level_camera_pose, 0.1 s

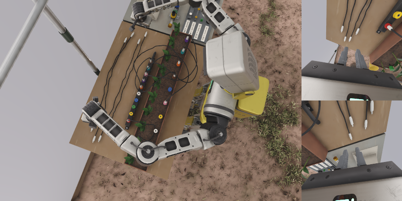R -46 969 682, 7 96 28, -91 -5 41, 24. L -278 917 60, -16 96 -22, 97 11 -20, 24. Base. Camera 1135, 0 98 20, 100 0 0
R489742420507596528409495541024 L430729265484596478597511480024 B500500500

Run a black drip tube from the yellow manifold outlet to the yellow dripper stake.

R489753424514590541407497537024 L430742264483592465596508474024
